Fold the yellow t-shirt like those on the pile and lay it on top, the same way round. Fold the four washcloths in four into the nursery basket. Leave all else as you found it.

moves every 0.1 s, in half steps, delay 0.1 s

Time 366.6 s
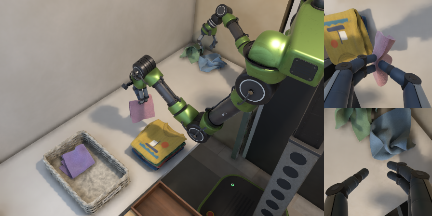C546 R572766637500600500600500503037t500472646i512526647m488526647e627735563 L479753507505600492445509583002t500509642i512489645m488490644e546741454

L430490380497482498500
L428492373495482497500
L430492373495484497500
L434494378495486497500
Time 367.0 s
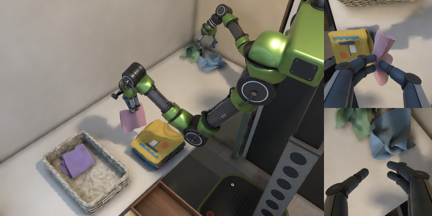C546 R572766637500600500600500503037t500472646i512526647m488526647e627735563 L469752490507599492438511578002t500509642i512489645m488490644e542741449

L441498383497490498500
L446500386497490498500m500519491
L450504384497492498500
L454506382497492498500
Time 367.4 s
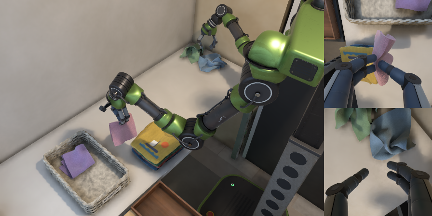C546 R572766637500600500600500503037t500472646i512526647m488526647e627735563 L459751472510599490434514574002t500509642i512489645m488490644e536739443

L454510377496494499500
L454512377496494499500
L455516376497494498500
L459520378497494498500
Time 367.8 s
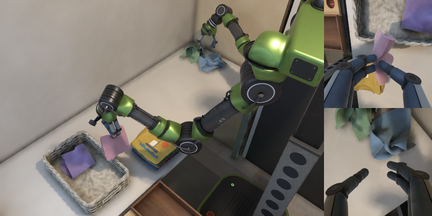C546 R572766637500600500600500503037t500472646i512526647m488526647e627735563 L452753454512599489431516571001t500508642i512489645m488490645e532737437

R501500498 L461520382497494498500
L465522390
L469524398497496498500
L473526410
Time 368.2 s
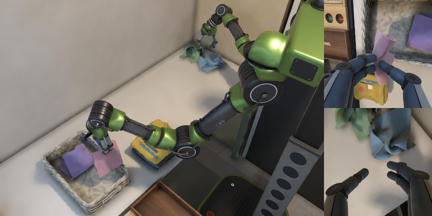C546 R572766636500600500600500503037t500472646i512526647m488526647e627735563 L446756436513598488430518569001t500508642i512489645m488490645e528735430

L478526423497496498500
L482530439
L487536452497498498500
L491544464i500521490
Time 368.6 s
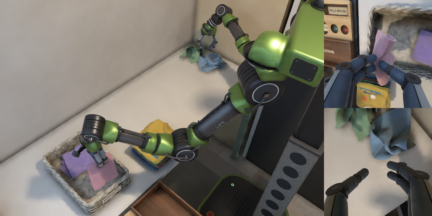C546 R572766636500600500600500503037t500472646i512526647m488526647e627735563 L442760423515598487429520567001t500508642i512489645m488490645e526733425

L494546474496500499500
L497544483
L500532490
hold
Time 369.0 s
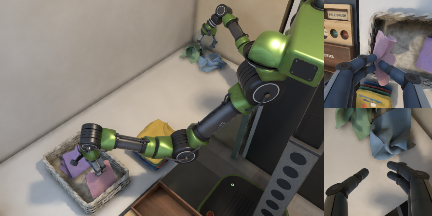C546 R572766636500600500600500503037t500472646i512526647m488526647e627735563 L440766418516598485429522567001t500508642i512489645m488490645e526733424

L502508497500500500500
L501502498
hold
hold
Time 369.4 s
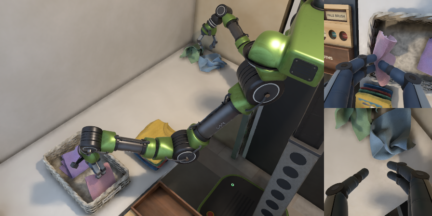C546 R572766636500600500600500503037t500472646i512526647m488526647e627735563 L440769418516598485429522567001t500508642i512489645m488490645e526734424

hold
hold
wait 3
L505490496
L507480493498500499500
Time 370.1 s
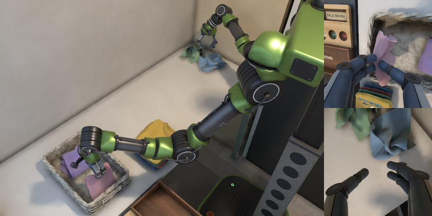C546 R572766636500600500600500503037t500472646i512526647m488526647e627735563 L440769418516598485429522567001t500508642i512489645m488490645e526733424

L514466488
L519458484497500498500
L522456479498498496500
L527462475496498495500
